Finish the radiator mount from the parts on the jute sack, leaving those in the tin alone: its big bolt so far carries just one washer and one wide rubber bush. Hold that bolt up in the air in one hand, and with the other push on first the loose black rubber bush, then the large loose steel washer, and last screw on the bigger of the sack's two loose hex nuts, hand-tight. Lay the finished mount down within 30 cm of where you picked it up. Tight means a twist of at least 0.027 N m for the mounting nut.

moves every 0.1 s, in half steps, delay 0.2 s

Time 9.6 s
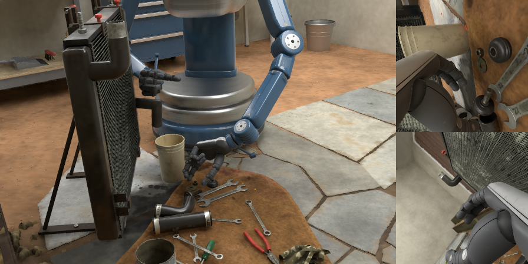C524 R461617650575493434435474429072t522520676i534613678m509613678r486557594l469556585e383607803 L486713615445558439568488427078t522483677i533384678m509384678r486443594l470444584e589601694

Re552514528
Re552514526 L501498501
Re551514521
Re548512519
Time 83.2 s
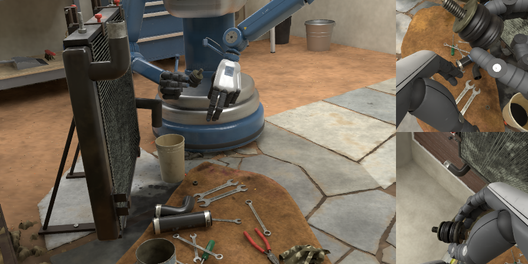C524 R485614629573492433433475430044t522534677i534599677m509598677r486561579l469559572e398615778 L504645639465591524502475597134t523512676i533354678m509361678r486443593l469445585e619519652

L488540505493514493500t500499501i500502501m500502500
L475584507485528489500t500495501i500506501m500506500
Rt505541487 L465606506481534488500t500492501i500509501m500509500e443588489
L460602502480536487500t500490501i500509500m500510500e452600502
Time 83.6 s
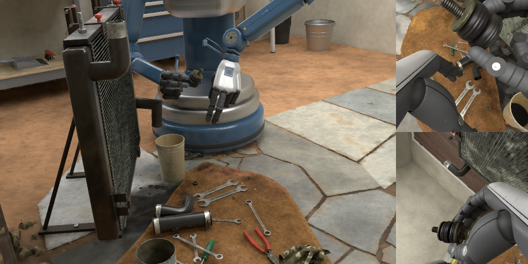C524 R485614629573492433433475430044t522534677i534599677m509598677r486561579l469559572e398615778 L504647639468592524505477597136t521515675i533352677m509351678r486443593l469445585e617521651

L458600502480536487500t500490500i500509500m500511500
L453598501478538488500t500490500i500510500m500511500
L450596501477538487500t500490500i500510500m500511500e426580501
L452596502477538487500t500490500i500511500m500511500e431584511
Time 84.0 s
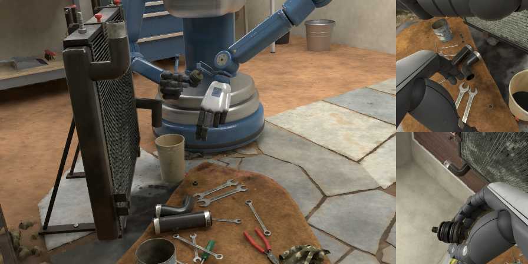C524 R485614629573492433433475430044t522534677i534599677m509598677r486561579l469559572e398615778 L496670640483597518529487595118t521504677i533364678m509364678r486443593l469445585e604539649

L458596502478534488500t500489500i500510500m500511500e433578515
L465592500481528491500t500489500i500510500m500511500e434570516
L475590501487520494500t500489500i500510500m500510500e442566520
L486586501491512498500t500490500i500511500m500510500e457562526
